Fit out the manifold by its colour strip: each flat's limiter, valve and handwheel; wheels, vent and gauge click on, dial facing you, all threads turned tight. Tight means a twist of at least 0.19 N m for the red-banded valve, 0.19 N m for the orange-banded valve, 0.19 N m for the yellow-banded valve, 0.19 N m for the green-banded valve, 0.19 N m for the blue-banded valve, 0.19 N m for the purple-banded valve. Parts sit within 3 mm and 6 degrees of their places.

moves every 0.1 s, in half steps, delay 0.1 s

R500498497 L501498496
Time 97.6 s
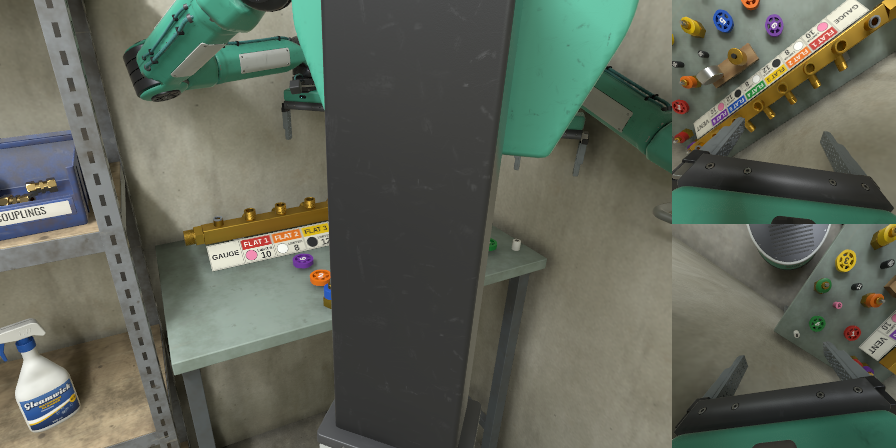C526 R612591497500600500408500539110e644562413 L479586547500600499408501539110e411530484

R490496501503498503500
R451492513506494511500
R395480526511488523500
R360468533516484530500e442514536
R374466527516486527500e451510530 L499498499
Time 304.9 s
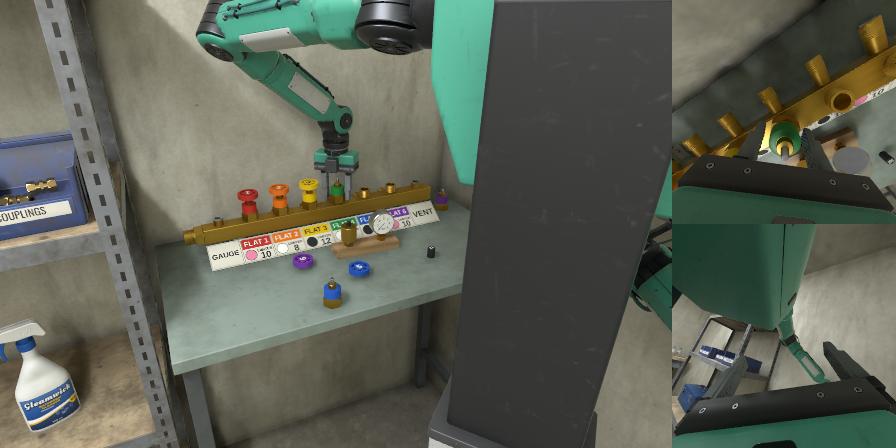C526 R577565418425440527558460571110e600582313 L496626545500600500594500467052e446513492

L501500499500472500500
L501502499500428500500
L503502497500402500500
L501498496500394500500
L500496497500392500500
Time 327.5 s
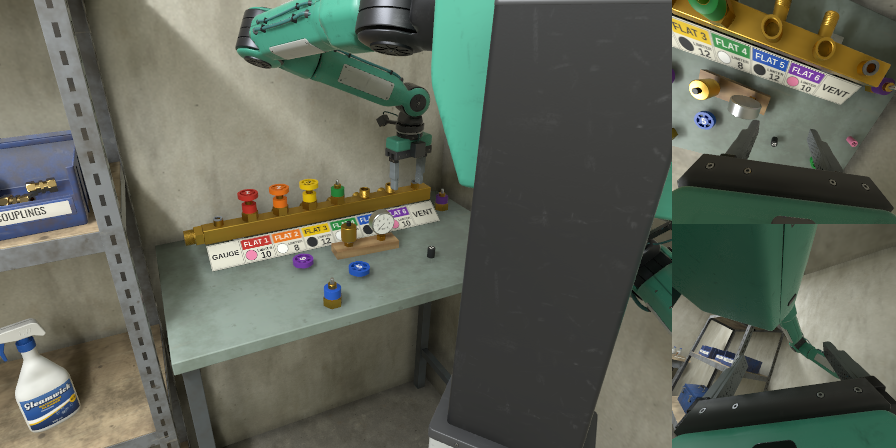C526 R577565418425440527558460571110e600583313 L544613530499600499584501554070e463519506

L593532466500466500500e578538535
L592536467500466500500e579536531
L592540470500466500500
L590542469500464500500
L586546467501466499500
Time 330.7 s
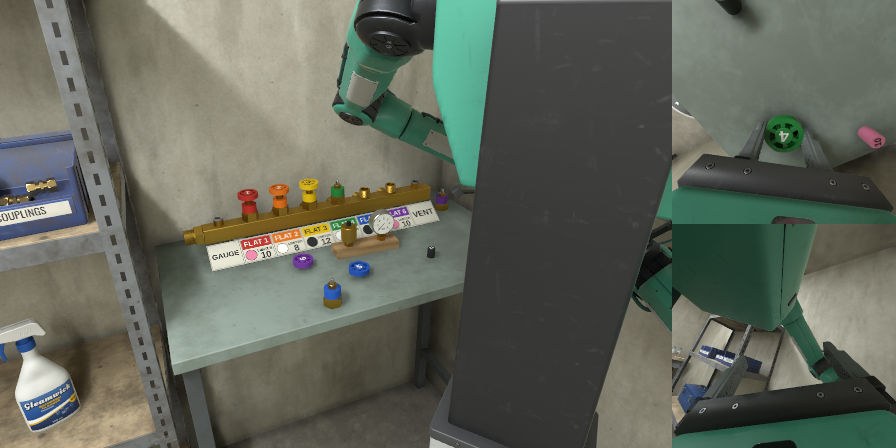C526 R577565418425440527558460571110e600583313 L592649513500600499530501595049e509551512

L497468497
L482452504500494500500
L458446511500488500500
L435444520500484500500
L422446524500482500500e422456502
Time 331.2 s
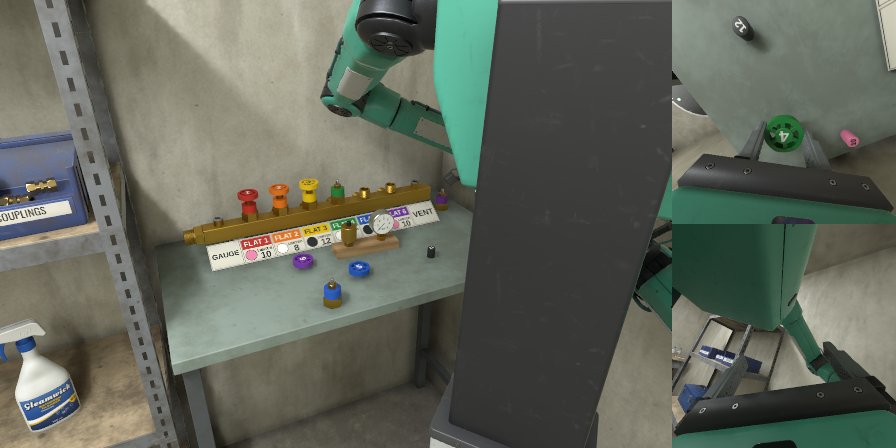C526 R578565418425440527558460571110e600583313 L586639515500600499523500597049e503546513

L415448526500480500500e419454496
L412452526500480500500e418456489
L414456527500482500500
L411456527499482501500
L411458527499480501500
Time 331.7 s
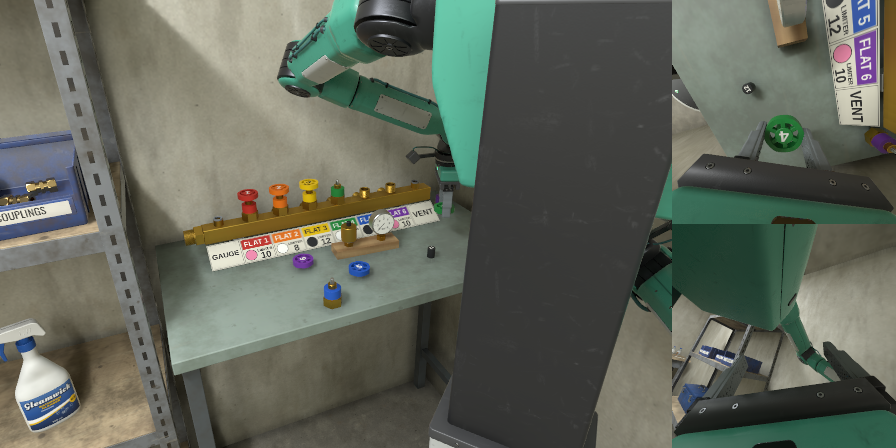C526 R577565418425440527558460571110e600583313 L563626523501600500506500600049e480535511

L411460527501480501500
L408460527501480501500
L408462527500480500500
L410462529500480500500
L408466527500482500500
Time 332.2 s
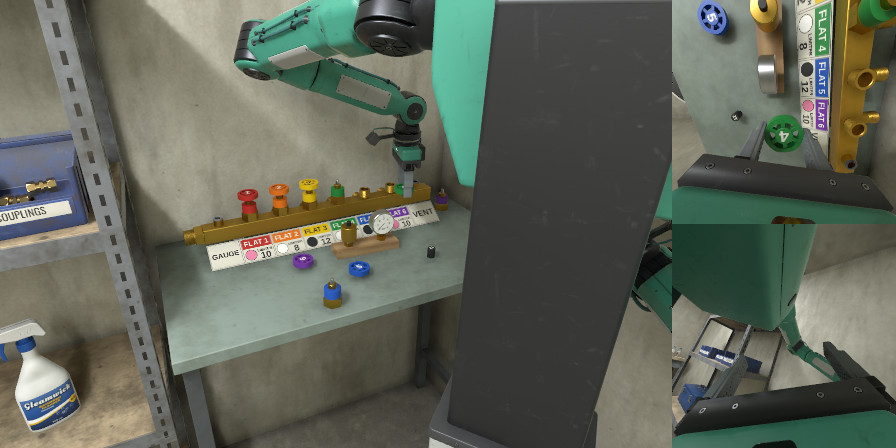C526 R577565418425440527558460571110e600583313 L538616532500600500487500599049e460524502

L408468527500482500500
L407468529500480500500
L407470529500480503500
L407474529500480503500
L415480526500482500500
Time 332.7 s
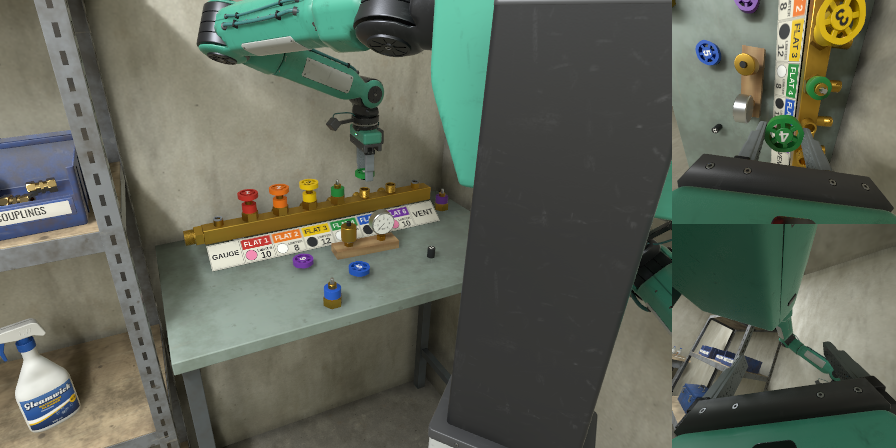C526 R577565418425440527558460571110e600583313 L512608540500600499469501595049e446514491

L428488521500486500500
L448498516501488501500
L466508511501492501500
L482510504
L493504499500498500500
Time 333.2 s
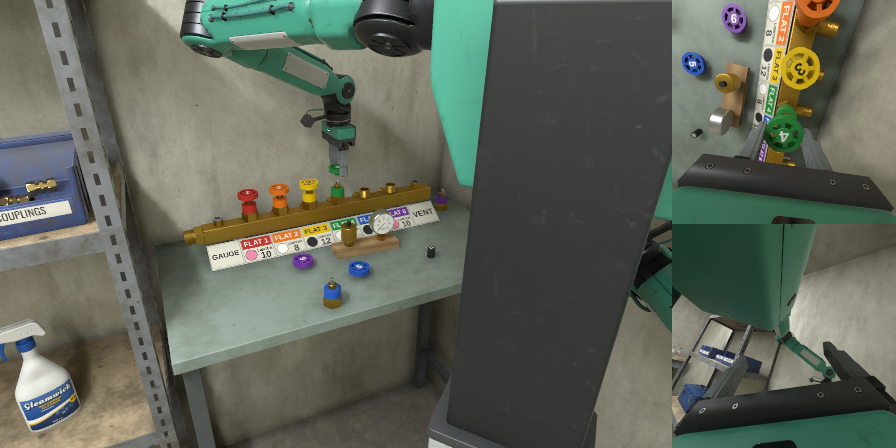C526 R577565418425440527558460571110e600583313 L498607545500600499459500591049e440510486

hold
hold
L501506499
L503516500
L503520500
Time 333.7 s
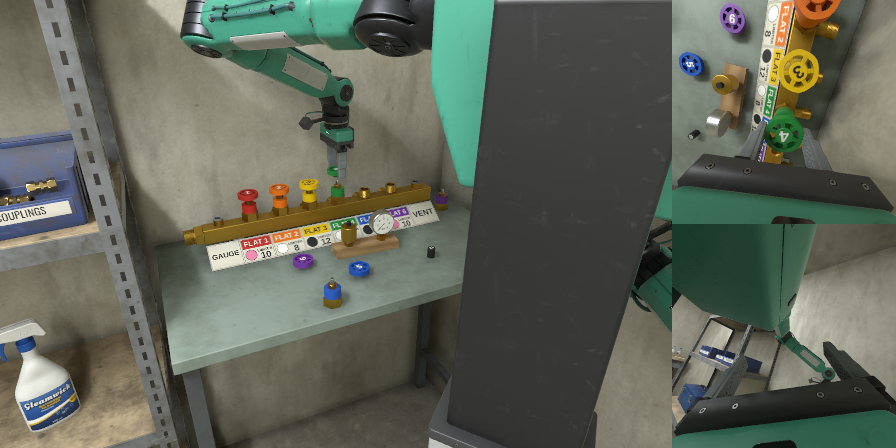C526 R577565418425440527558460571110e600583313 L497609546500600499458501591049e440510486

L501520499
L500520497
L500520497
L500522497e509500511
L500526497e510502513
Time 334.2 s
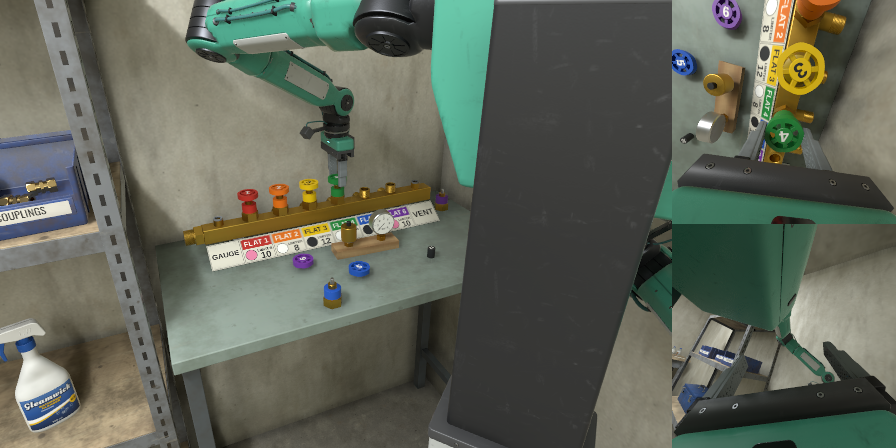C526 R577565418425440527558460571110e600583313 L497615546500600500458500591049e442512487

L500532497e509510508
L499534496
L499534496
hold
hold
L499512496
